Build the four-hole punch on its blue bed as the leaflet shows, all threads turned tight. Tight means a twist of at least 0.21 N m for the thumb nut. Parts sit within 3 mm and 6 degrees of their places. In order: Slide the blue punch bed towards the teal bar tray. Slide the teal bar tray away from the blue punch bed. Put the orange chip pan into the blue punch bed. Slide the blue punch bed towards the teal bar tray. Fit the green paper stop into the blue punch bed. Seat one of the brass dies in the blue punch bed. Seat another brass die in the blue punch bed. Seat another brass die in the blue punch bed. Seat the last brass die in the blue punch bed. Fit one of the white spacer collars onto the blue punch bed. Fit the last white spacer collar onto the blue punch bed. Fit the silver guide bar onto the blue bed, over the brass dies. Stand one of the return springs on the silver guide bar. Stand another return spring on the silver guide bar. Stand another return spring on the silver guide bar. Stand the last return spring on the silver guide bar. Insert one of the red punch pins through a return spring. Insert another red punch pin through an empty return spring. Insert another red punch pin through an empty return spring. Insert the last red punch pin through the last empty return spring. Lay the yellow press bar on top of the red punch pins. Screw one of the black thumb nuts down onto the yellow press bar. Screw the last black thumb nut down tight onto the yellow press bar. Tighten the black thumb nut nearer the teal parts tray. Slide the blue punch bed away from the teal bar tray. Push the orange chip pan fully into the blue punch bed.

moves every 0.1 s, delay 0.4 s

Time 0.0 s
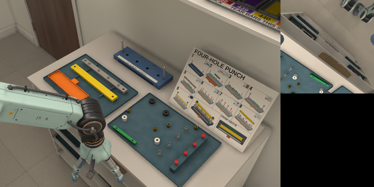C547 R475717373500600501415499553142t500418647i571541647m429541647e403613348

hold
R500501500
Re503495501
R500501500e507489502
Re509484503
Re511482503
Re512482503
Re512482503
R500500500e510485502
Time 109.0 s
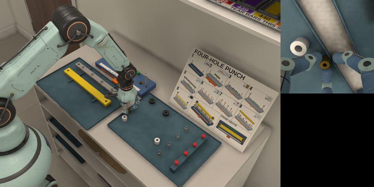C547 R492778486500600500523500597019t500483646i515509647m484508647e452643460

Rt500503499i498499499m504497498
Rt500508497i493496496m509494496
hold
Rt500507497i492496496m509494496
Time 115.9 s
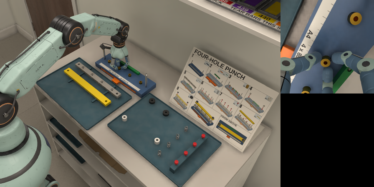C547 R478773556494600504568501573021t500481647i516509646m485509647e438670490

R508485481500498500500
R514493466499497500500i503502500m496502500
R517498458499496499500
R519499454499495499500
R519499454499495500500
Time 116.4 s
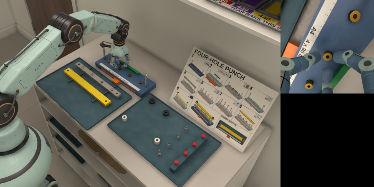C547 R480768552494600504567501574027t500478647i519510646m482511646e439664488

R520498452499496500500
R519498453499496499500
R519499453499496499500
R519499452499496499500
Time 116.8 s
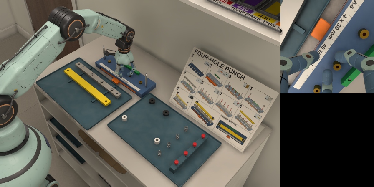C547 R488767533495600502562501578030t500477647i520511646m480512647e444654479

R519499454499496499500
R519499453499496500500
R519499452499497500500
R519501453499497499500
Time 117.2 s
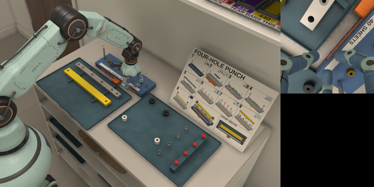C547 R497766512496600502557501582030t500477647i520511647m480512647e448647468

R520501452499496499500
R519501452499496499500
R519501454500496499500
R519501453499496499500
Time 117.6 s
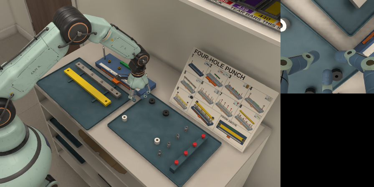C547 R505766491497600501553500585030t500477647i520511647m480512647e453643458

R519501452499496499500
R519501453499496499500
R519501453499496499500
R518502457499496499500
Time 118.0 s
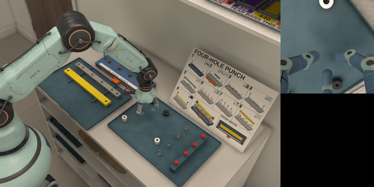C547 R513767472498600501548500588030t500477647i520511647m480512647e457642450

R516504461499496499500
R510509475
R504513489500499500500
R501510497
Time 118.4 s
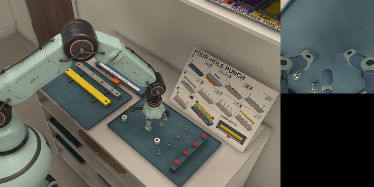C547 R523767449500600500541500591030t500477647i520511647m480512647e463643436

hold
hold
hold
R500507501
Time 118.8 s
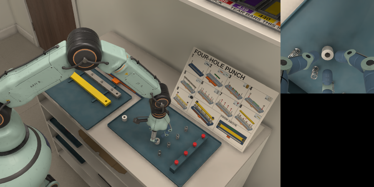C547 R525771442500600500539500592030t500477647i520511647m480512647e465646433

R501515501
R501517501
R500514501
R500507501
hold
